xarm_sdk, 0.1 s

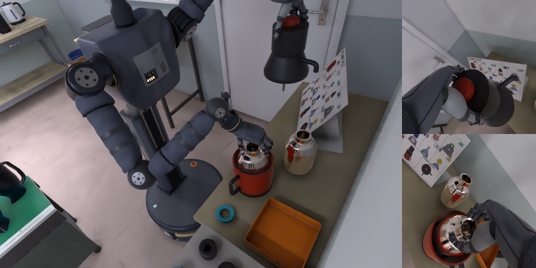R 498 34 210, 0 0 -100, 86 52 0, 65, tips 15 8 125, 21 87 126, 4 88 125, -12 90 122, -28 92 108. L 470 325 505, 0 0 -100, -33 -94 0, 96, tips 15 8 123, 21 -114 118, 4 -112 123, -13 -108 121, -29 -106 101. Camera 785 -454 860, -53 48 -70, 77 61 -17
right.set_servo_cartesian([497.6, 34.4, 210.4, 179.7, 0.0, 121.0])
right.set_gripper_position(574)
right.move_thumb(15.0, 8.0, 124.9)
right.move_index(21.0, 87.4, 125.6)
right.move_middle(4.0, 88.2, 125.4)
right.move_ring(-12.4, 90.3, 121.6)
right.move_little(-27.5, 91.9, 108.1)
left.set_servo_cartesian([470.3, 325.0, 504.6, -180.0, -0.1, -19.4])
left.set_gripper_position(850)
left.move_thumb(14.8, 8.3, 123.3)
left.move_index(21.0, -113.8, 118.4)
left.move_middle(3.7, -112.1, 123.2)
left.move_ring(-12.9, -107.9, 121.2)
left.move_little(-28.6, -106.4, 100.9)

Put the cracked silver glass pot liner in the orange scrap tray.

right.set_servo_cartesian([497.4, 34.1, 210.8, 179.7, 0.0, 121.0])
right.set_gripper_position(532)
right.move_thumb(15.0, 11.4, 124.9)
right.move_index(21.0, 80.7, 125.6)
right.move_middle(4.0, 80.5, 125.4)
right.move_ring(-12.4, 82.2, 121.6)
right.move_little(-27.5, 80.9, 109.1)
left.set_servo_cartesian([470.0, 324.7, 505.8, -179.9, -0.1, -19.4])
left.set_gripper_position(805)
left.move_thumb(14.6, -41.7, 121.3)
left.move_index(19.1, -85.0, 124.3)
left.move_middle(4.7, -85.3, 125.6)
left.move_ring(-11.9, -104.6, 122.1)
left.move_little(-28.5, -106.4, 100.9)
